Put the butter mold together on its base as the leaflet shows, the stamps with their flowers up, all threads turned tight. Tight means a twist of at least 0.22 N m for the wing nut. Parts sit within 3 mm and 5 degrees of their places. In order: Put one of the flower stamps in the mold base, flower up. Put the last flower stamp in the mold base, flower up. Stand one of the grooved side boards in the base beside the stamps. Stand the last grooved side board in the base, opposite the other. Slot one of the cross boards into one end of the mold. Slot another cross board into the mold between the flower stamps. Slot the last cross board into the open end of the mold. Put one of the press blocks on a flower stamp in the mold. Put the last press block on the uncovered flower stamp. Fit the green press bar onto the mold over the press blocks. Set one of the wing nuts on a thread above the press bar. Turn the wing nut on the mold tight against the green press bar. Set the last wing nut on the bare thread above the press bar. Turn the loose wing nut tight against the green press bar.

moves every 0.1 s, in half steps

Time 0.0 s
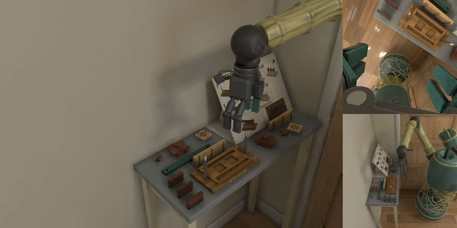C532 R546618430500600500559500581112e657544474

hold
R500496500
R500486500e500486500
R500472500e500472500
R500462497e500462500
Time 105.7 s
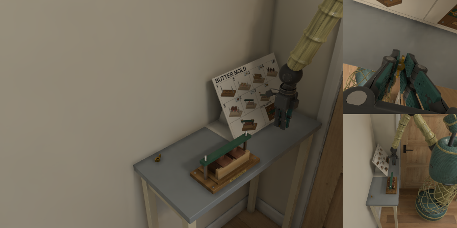C532 R607678511499600501579500561013e648512478

R418426443
R411434439
R408442436499498501500
R407450435
R404458435
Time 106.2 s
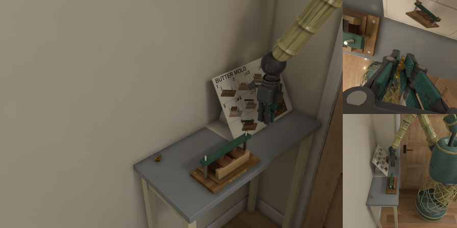C532 R583660494500600501579500562013e643505458

R408470436
R424488446
R441506460
R466518480
R492522494
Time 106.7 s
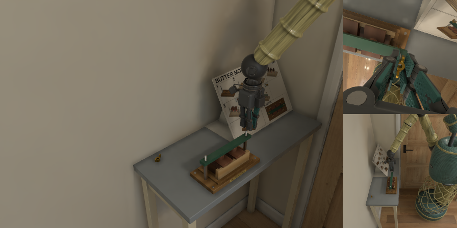C532 R565658482500600500579500562013e633507449

R500514500
hold
hold
hold
R500504500
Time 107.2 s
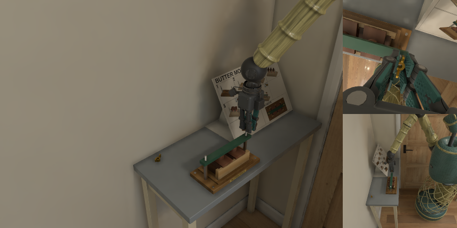C532 R565660482499600500579500562013e632508450

R499508501501498501500
R496510501
R496510501
R497510503
R499508501
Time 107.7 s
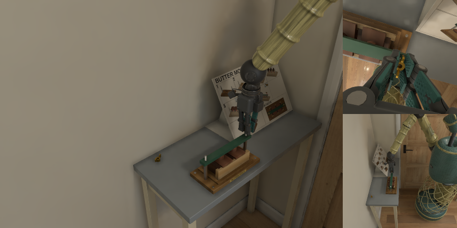C532 R564662482499600501578501562013e630509451

R500508500
R500510500
R500510500
R500510500
R500510500
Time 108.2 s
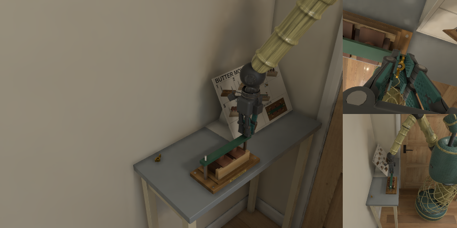C532 R564665482499600501578501562013e629510452

R500510500
R500506500500522500500
R500506500500554500500
R500506500500572500500e473504453
R499506499500578500500
